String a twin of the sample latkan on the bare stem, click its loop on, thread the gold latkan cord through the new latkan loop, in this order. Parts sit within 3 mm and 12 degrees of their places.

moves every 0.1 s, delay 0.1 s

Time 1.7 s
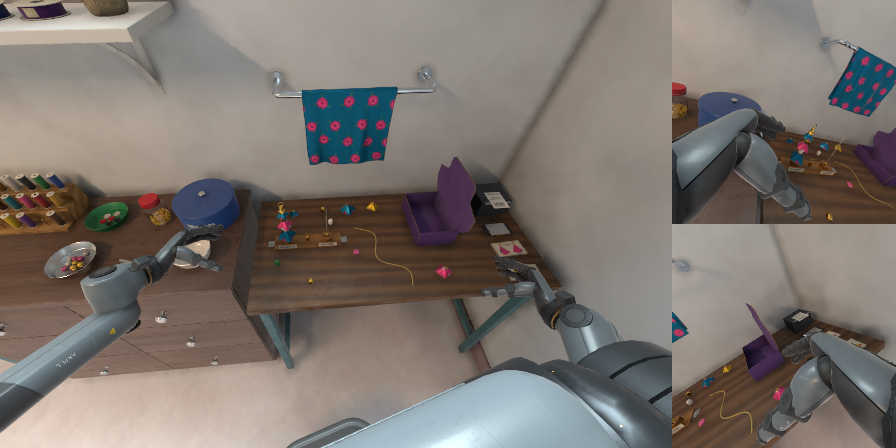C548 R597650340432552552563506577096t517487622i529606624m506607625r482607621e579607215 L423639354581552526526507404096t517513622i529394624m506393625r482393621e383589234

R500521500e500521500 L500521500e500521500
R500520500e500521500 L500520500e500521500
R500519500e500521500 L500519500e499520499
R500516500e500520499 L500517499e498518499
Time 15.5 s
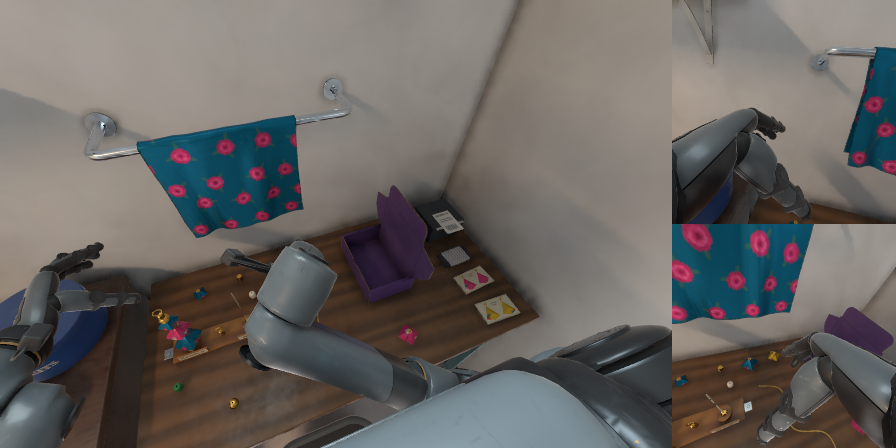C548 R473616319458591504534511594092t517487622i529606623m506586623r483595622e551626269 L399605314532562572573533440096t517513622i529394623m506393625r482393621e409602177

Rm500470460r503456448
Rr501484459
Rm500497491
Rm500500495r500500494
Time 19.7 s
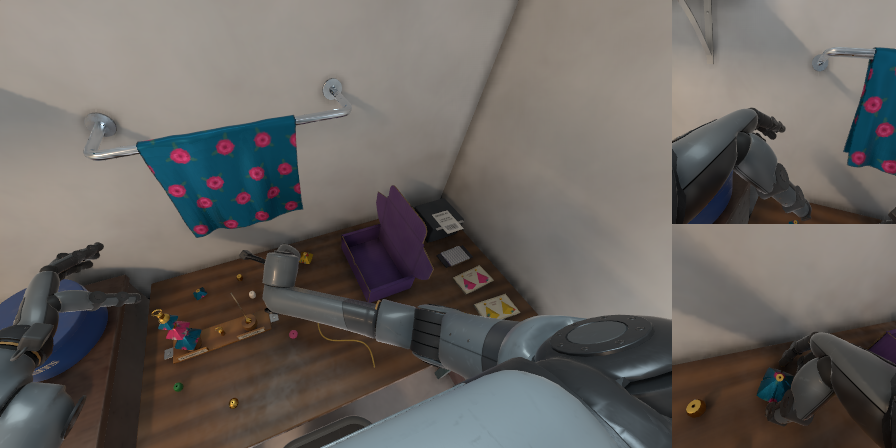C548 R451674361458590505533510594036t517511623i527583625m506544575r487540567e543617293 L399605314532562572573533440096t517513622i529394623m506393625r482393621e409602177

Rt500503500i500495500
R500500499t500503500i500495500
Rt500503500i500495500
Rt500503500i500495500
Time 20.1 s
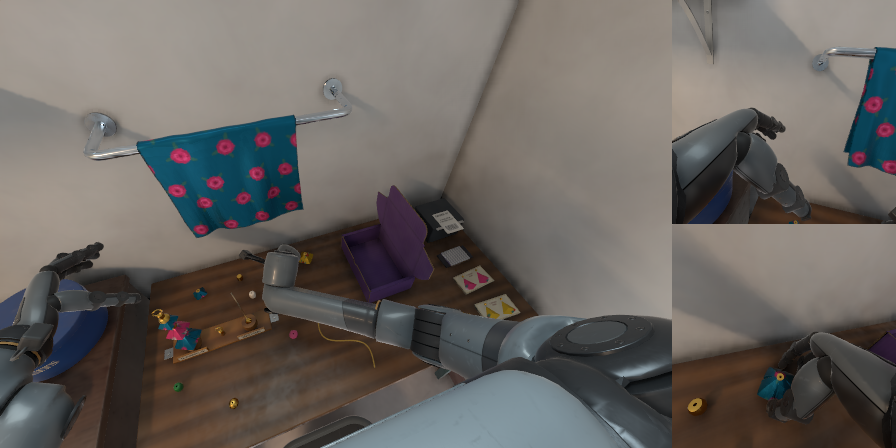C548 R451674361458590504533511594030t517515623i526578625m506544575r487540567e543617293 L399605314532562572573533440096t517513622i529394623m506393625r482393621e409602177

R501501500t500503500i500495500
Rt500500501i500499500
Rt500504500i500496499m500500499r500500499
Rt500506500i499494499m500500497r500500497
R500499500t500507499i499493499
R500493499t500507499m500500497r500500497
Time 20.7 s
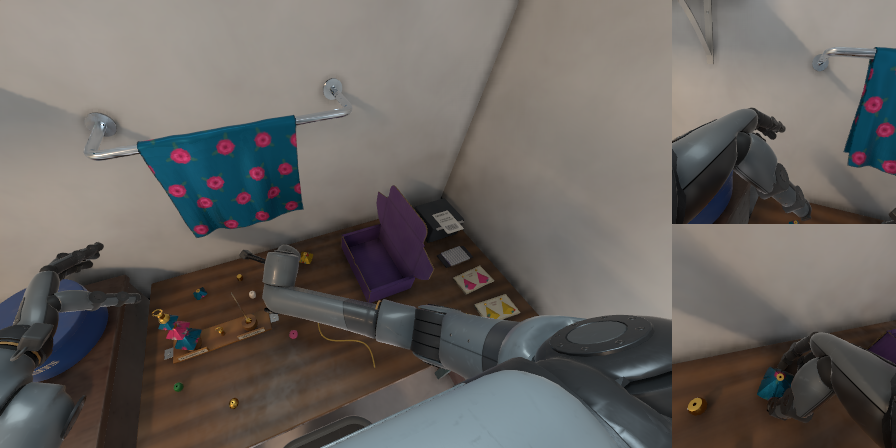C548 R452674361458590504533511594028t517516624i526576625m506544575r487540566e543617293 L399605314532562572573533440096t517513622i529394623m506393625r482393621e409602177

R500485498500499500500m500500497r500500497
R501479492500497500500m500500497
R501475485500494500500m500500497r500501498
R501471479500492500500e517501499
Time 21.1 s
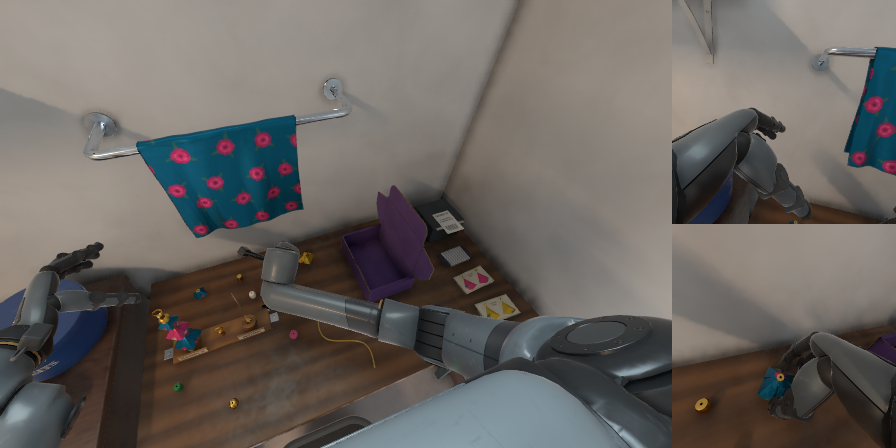C548 R452669359458590503531511594026t516517623i526575625m506544570r487540562e545618292 L399605314532562572573533440096t517513622i529394623m506393625r482393621e409602177

R502468476500491500500e519500499
R502467473500490500500e518500498
R502467473500489500500
R502467473500489500500
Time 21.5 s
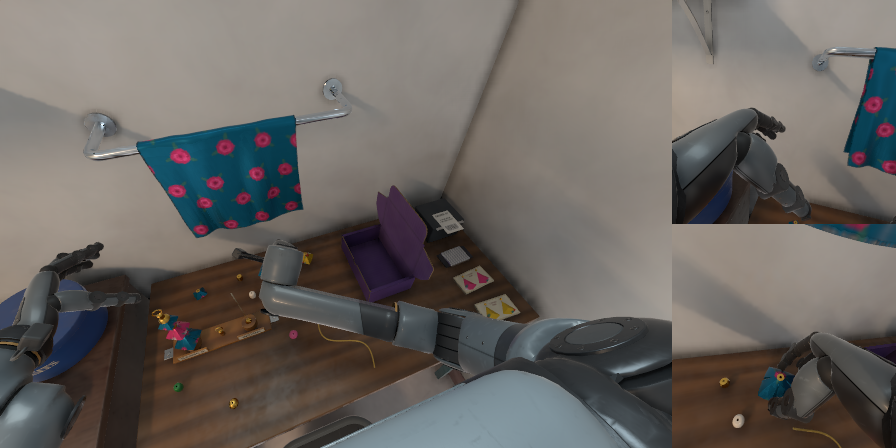C548 R453657350457590499521511597026t516517623i526575625m506544568r487541561e553618291 L399605314532562572573533440096t517513622i529394623m506393625r482393621e409602177

R502467473499490499500
R501466473499490499500
R501466474500490500500e508497504
R502467474500490500500e507496505
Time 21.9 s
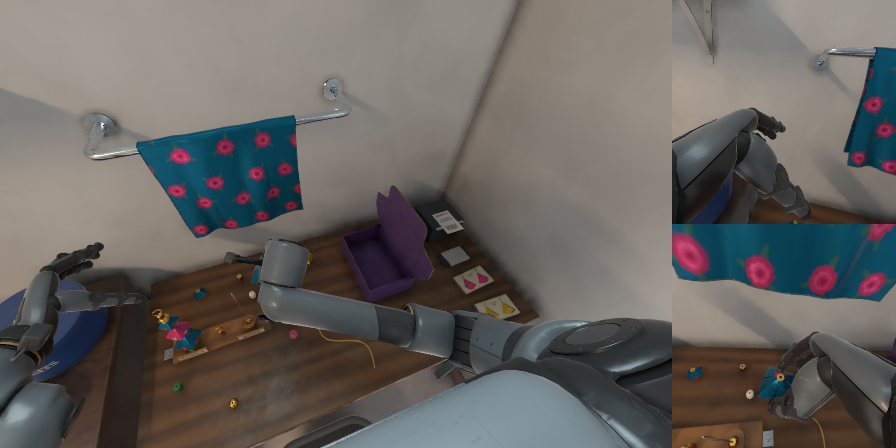C548 R454641337459591492504511599026t516517623i526575625m506544568r487541561e558618290 L399605314532562572573533440096t517513622i529394623m506393625r482393621e409602177

R502469475499490500500e504497504
R501475480499492500500
R500482486500494500500
R500491493t502506499i499493499r500500499
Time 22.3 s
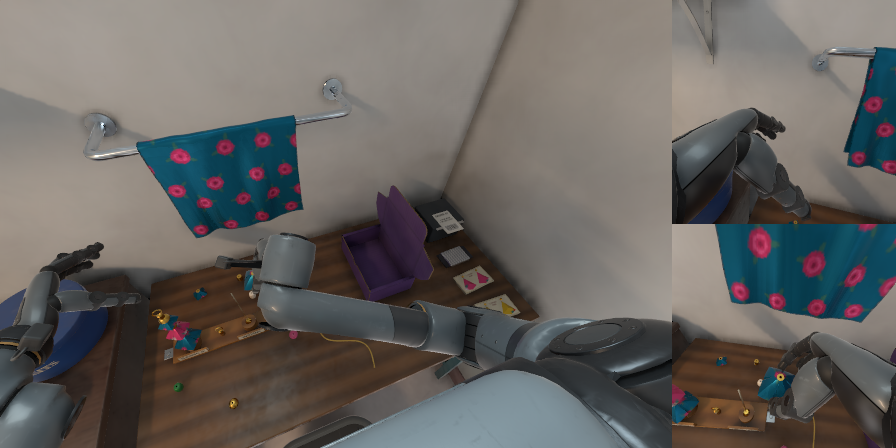C548 R455628326460590486490511599026t516517623i526575625m506544568r487541561e560617292 L399605314532562572573533440096t517513622i529394623m506393625r482393621e409602177

R500497498
hold
hold
hold
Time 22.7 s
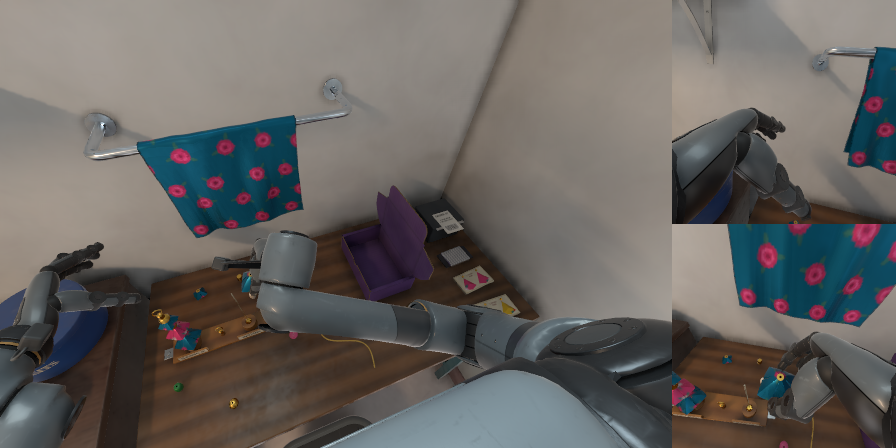C548 R455626324460591485488511599026t517517623i526575625m506544568r487541560e560617292 L399605314532562572573533440096t517513622i529394623m506393625r482393621e409602177

R493500497
R486500495
R483500493
R483501493
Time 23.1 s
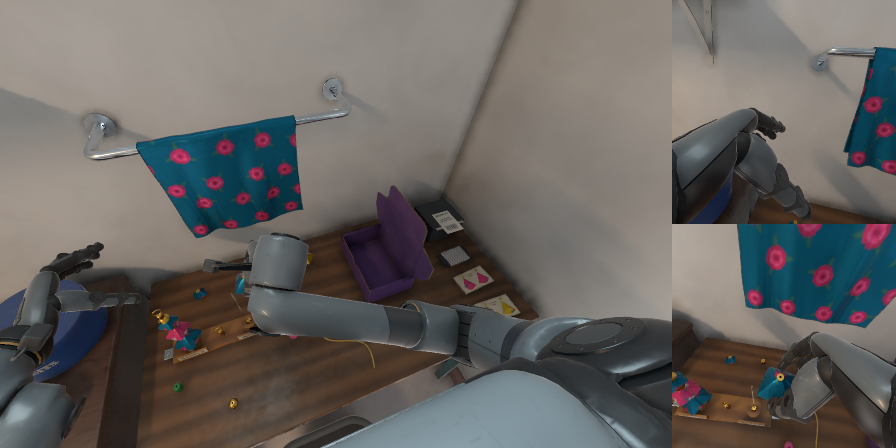C548 R451626323460591485488511599026t517517623i526575625m506544568r487541560e557617293 L399605314532562572573533440096t517513622i529394623m506393625r482393621e409602177

R483501493
R484500493
R488502496
R493504497
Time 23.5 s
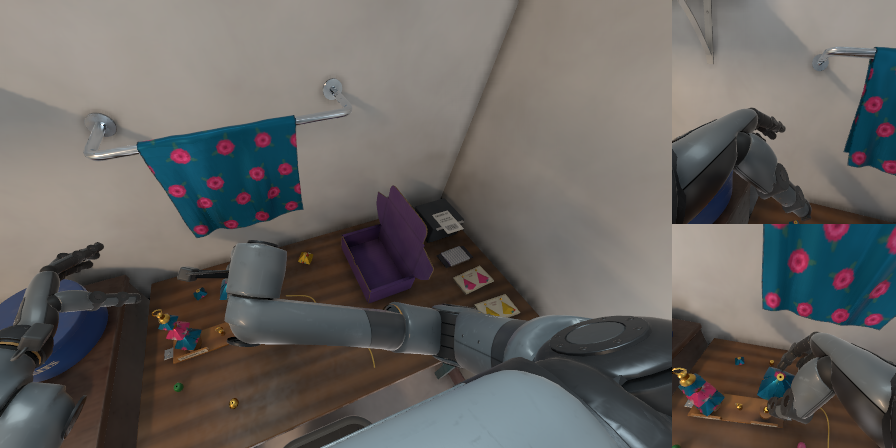C548 R445626320460591485488511599026t517517623i526575625m506544568r487541560e550617293 L399605314532562572573533440096t517513622i529394623m506393625r482393621e409602177

R497506498
R499507499e502499502
R500507500
R501507501
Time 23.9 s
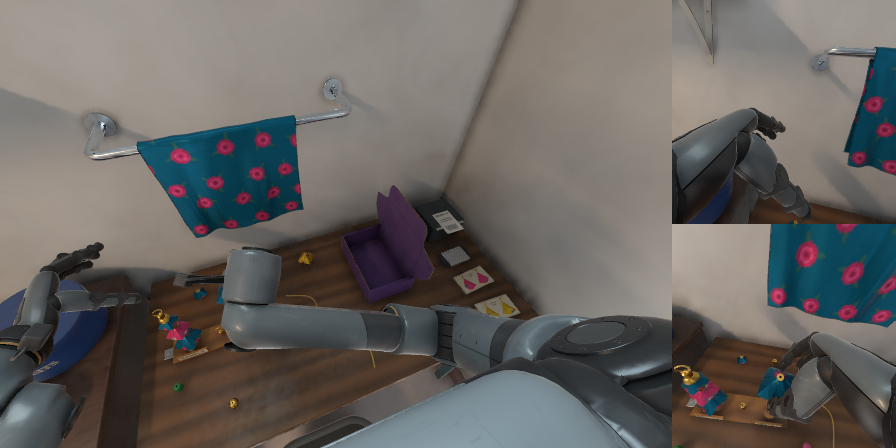C548 R443629319460591485487511599026t517517623i526575625m506544568r487541560e549617293 L399605314532562572573533440096t517513622i529394623m506393625r482393621e409602177

R501507500
R500507500
R500504500
hold
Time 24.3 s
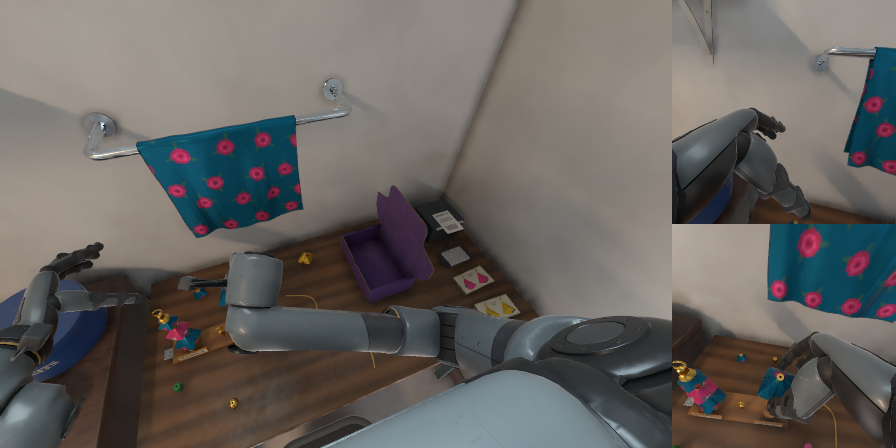C548 R443632319460591485487511599026t517517623i526575625m506544568r487541560e550618293 L399605314532562572573533440096t517513622i529394623m506393625r482393621e409602177

hold
R500510500
R500520500
R501527500
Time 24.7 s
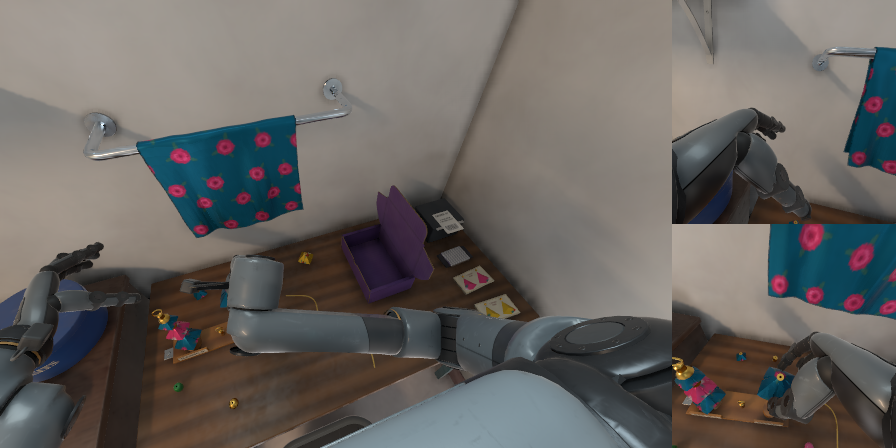C548 R443635319460591485487511599026t517517623i526575625m506544568r487541560e551618292 L399605314532562572573533440096t517513622i529394623m506393625r482393621e409602177

R501529500
R500531500
R500531500e506501496
R501530500
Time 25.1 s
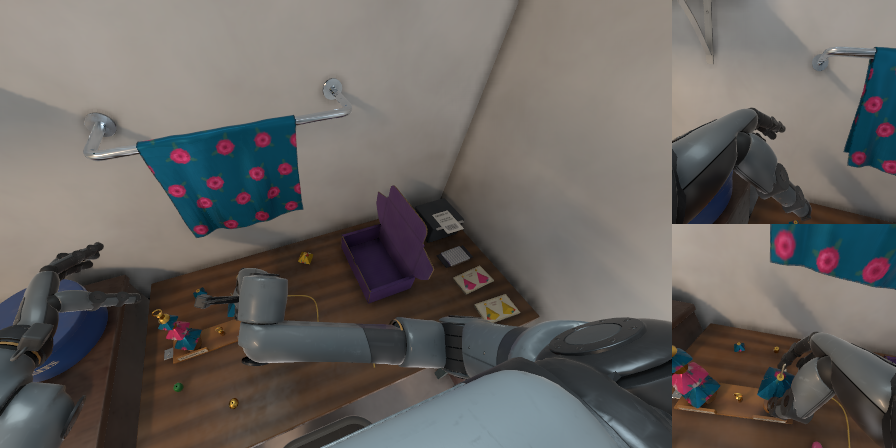C548 R443648319460591485487511599026t517517623i526575625m506544568r487541560e553619289 L399605314532562572573533440096t517513622i529394623m506393625r482393621e409602177

R501530500
R501529500
R501526500
R500520499
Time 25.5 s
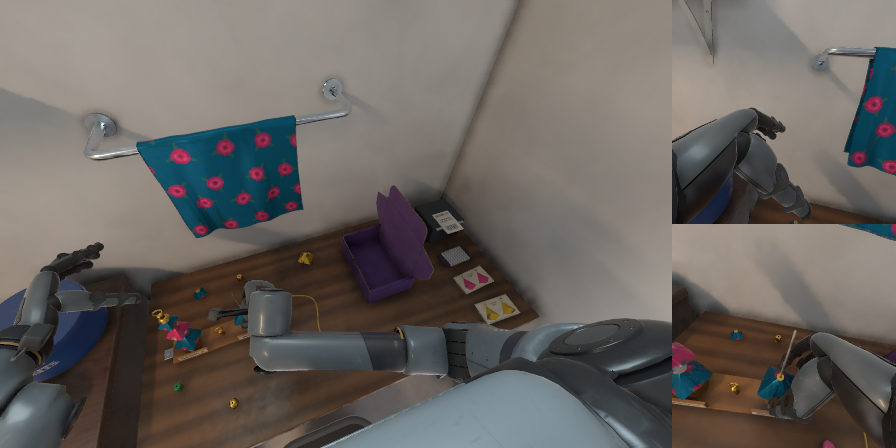C548 R443660320460591485487511599026t517517623i526575625m506544568r487541560e555620287 L399605314532562572573533440096t517513622i529394623m506393625r482393621e409602177

R500512500
R500505500
hold
hold
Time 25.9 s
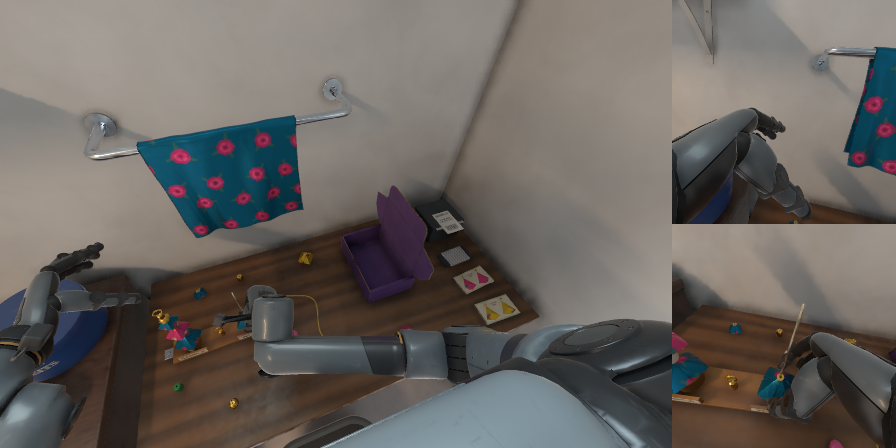C548 R443665319460590485487511599026t517517623i526575625m506544568r487541560e555621285 L399605314532562572573533440096t517513622i529394623m506393625r482393621e409602177

hold
Rt501504500i500497500
Rt500499500i500499500
Ri500501500
Rt500498500i500502500
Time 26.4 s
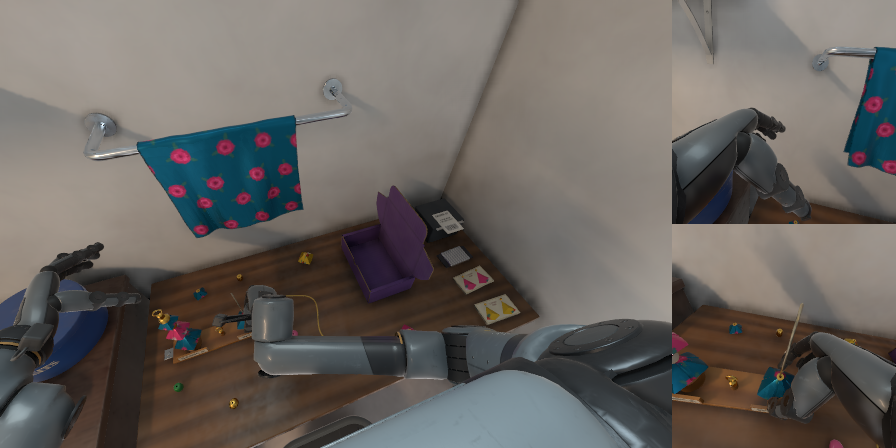C548 R443665319460590485487511599028t517516623i526576625m506544568r487541560e555621285 L399605314532562572573533440096t517513622i529394623m506393625r482393621e409602177

Rt500498500i500502500
Rt500497500i500503500
Rt500494500i501506500m500500503r500499503
Rt500495500m500500504r500499504
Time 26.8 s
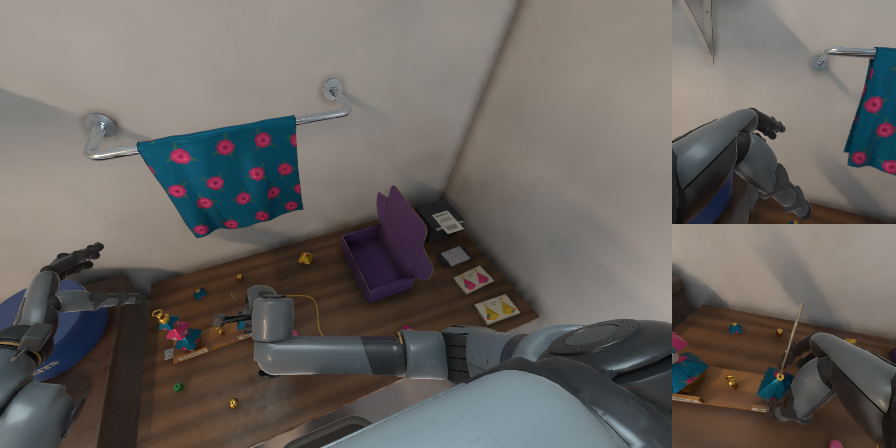C548 R443665319460590485487511599032t517513623i526578625m506544568r487541560e555621285 L399605314532562572573533440096t517513622i529394623m506393625r482393621e409602177

Rm500500505r500499505
Rm500500504r500500504
hold
hold
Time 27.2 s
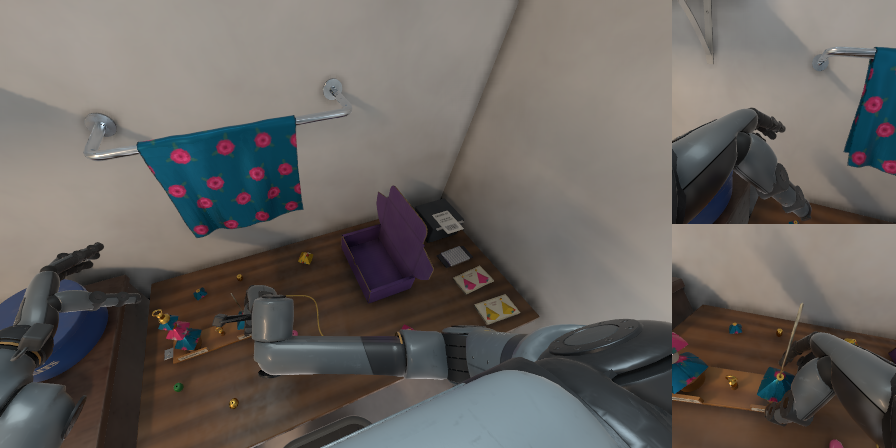C548 R443665319460590485487511599038t517509623i527583625m506544574r487540566e555621285 L399605314532562572573533440096t517513622i529394623m506393625r482393621e409602177

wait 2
R507495503t500501500e507497505
R514490505
R519487507
R520487507
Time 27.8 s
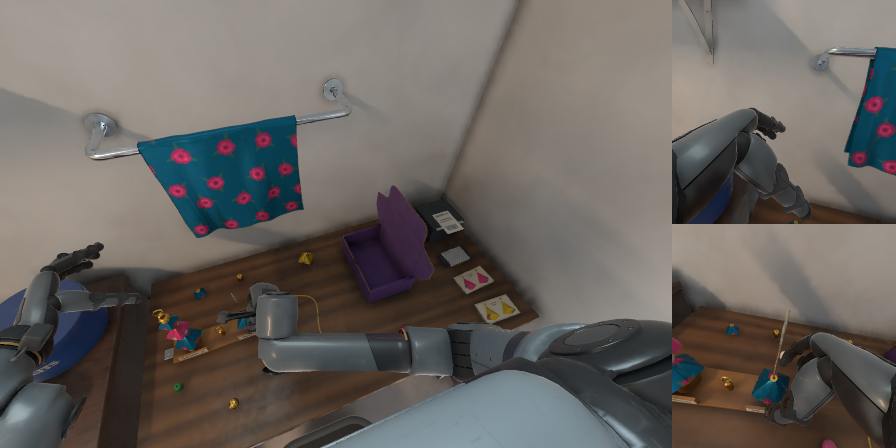C548 R446663320460590485487511599038t517509623i527583625m506544574r487540566e558620287 L399605314532562572573533440096t517513622i529394623m506393625r482393621e409602177

R518488510500499500500
R514491514499497501500
R502502524498493503500
R489512534497489505500e498488524
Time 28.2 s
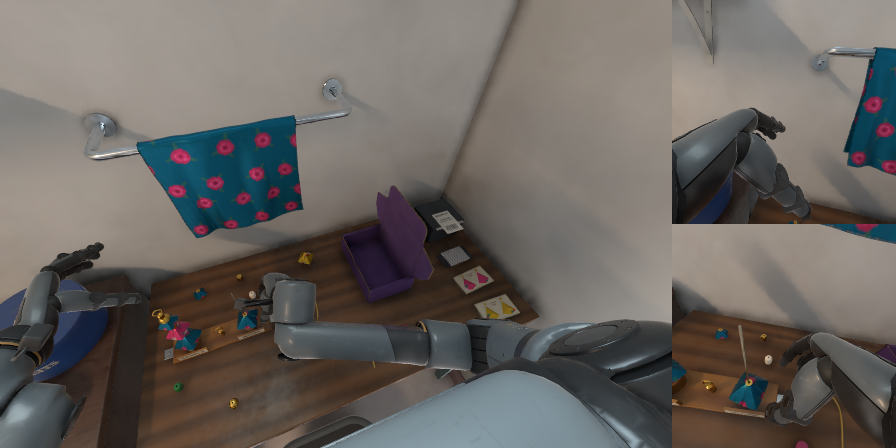C548 R453658324460590485486511598038t517510623i527583625m506544574r487540566e565618288 L399605314532562572573533440096t517513622i529394623m506393625r482393621e409602177

R482518538496487506500e490487529
R482518536497487506500e486487527
R485513528498490505500
R490508519499494504500
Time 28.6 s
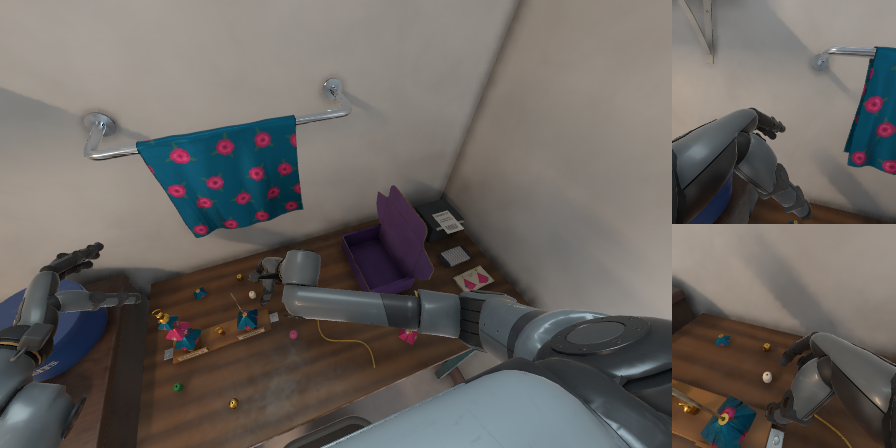C548 R447664339457586472467514593038t517510623i527583625m506544574r487540566e562613298 L399605314532562572573533440096t517513622i529394623m506393625r482393621e409602177

R495504509499497502500
R499501502500499501500
R500500500
hold
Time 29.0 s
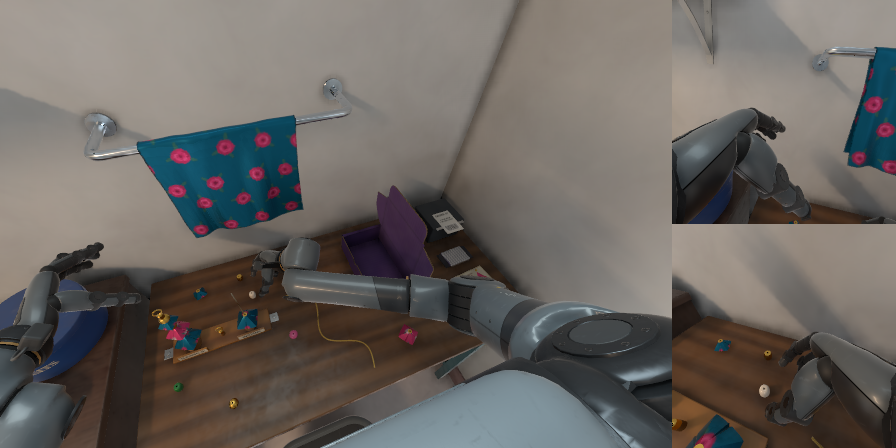C548 R444667344456584468461514591038t517510623i527583625m506544574r487540566e559610303 L399605314532562572573533440096t517513622i529394623m506393625r482393621e409602177

hold
R496504497t500502500i500497500
R493508494t500508500i499492500
R491510493t500502500i500495500
